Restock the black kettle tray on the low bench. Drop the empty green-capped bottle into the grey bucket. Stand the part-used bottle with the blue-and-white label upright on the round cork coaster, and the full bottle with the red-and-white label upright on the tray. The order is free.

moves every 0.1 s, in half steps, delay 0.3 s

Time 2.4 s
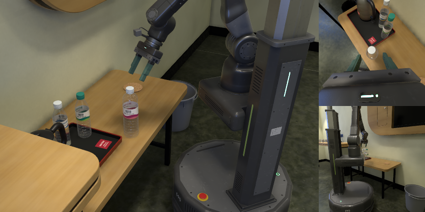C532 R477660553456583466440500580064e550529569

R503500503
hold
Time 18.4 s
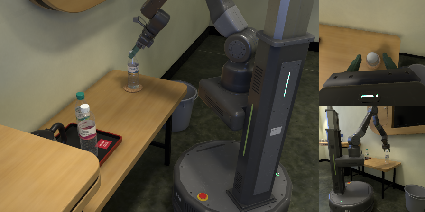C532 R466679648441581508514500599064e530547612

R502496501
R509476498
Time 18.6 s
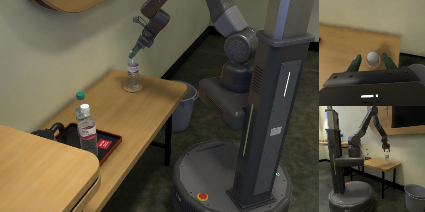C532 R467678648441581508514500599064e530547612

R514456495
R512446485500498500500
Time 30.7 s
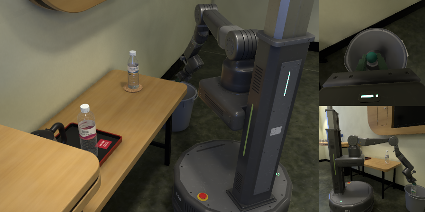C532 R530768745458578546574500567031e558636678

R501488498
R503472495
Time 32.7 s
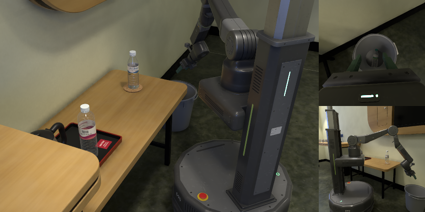C532 R535744739458578546574500567064e562610677

hold
hold
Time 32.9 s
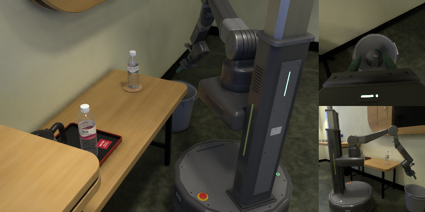C532 R535744739458578546574500567064e562610677

done
